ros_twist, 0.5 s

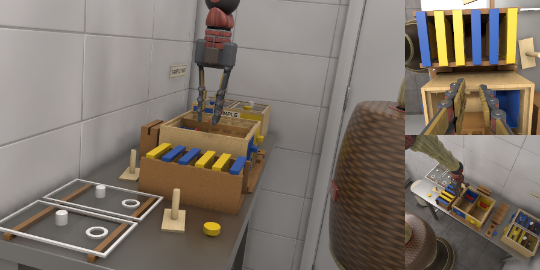R 497 -140 171, 0 -1 -100, 100 -10 0, 23. Base. Camera 384 802 349, 13 -96 -24, -98 -15 11

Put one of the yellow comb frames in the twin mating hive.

twist: {linear: {x: -0.089, y: 0.166, z: -0.070}, angular: {x: 0.00, y: -0.01, z: -0.02}}
gripper: {position: 0.023}
cmd_vel: {linear: {x: 0.000, y: 0.000}, angular: {z: 0.000}}
